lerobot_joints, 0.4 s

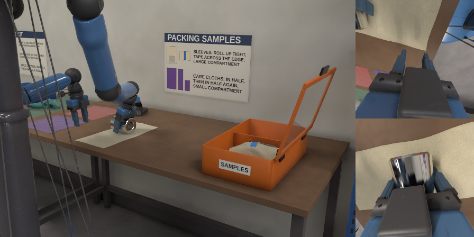R joints -24 23 64 16 -79 -66, 530 51 20, 1 30 -95, 100 -4 0, 84. L joints -20 -18 125 -3 -99 -72, 335 134 88, 14 0 -99, -99 3 -14, 44. Torso joints 766. Base. Camera -782 -1145 560, 81 53 -27, 55 -84 0
{"right_j1.pos": -24.1, "right_j2.pos": 22.7, "right_j3.pos": 63.9, "right_j4.pos": 16.0, "right_j5.pos": -78.9, "right_j6.pos": -65.8, "right_grip.pos": 90, "left_j1.pos": -20.3, "left_j2.pos": -18.1, "left_j3.pos": 124.8, "left_j4.pos": -3.0, "left_j5.pos": -99.3, "left_j6.pos": -72.1, "left_grip.pos": 47, "t1.pos": 766.0, "forward.pos": 0.0, "left.pos": 0.0, "turn_left.pos": 0.0}

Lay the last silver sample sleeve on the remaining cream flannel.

{"right_j1.pos": -24.0, "right_j2.pos": 22.6, "right_j3.pos": 64.1, "right_j4.pos": 16.0, "right_j5.pos": -79.0, "right_j6.pos": -65.8, "right_grip.pos": 100, "left_j1.pos": -20.3, "left_j2.pos": -18.2, "left_j3.pos": 124.9, "left_j4.pos": -3.0, "left_j5.pos": -99.2, "left_j6.pos": -72.1, "left_grip.pos": 47, "t1.pos": 766.3, "forward.pos": 0.0, "left.pos": 0.0, "turn_left.pos": 0.0}
